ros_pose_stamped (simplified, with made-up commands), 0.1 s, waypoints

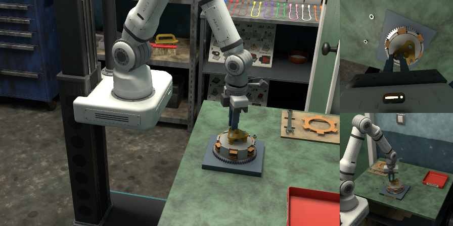R 452 -140 112, 0 0 -100, 43 -90 0, 16. Base. Camera 555 -1464 890, -20 85 -49, 97 24 1
pose: {position: {x: 0.4516, y: -0.1397, z: 0.1122}, orientation: {x: -0.975, y: -0.220, z: 0.002, w: 0.001}}
gripper: {position: 0.0161}
base: {forward: 0.0000, left: 0.0000, turn_left: 0.000}

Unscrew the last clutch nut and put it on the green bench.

pose: {position: {x: 0.4512, y: -0.1396, z: 0.1123}, orientation: {x: -0.975, y: -0.221, z: 0.002, w: -0.001}}
gripper: {position: 0.0001}
base: {forward: -0.0006, left: 0.0000, turn_left: 0.000}
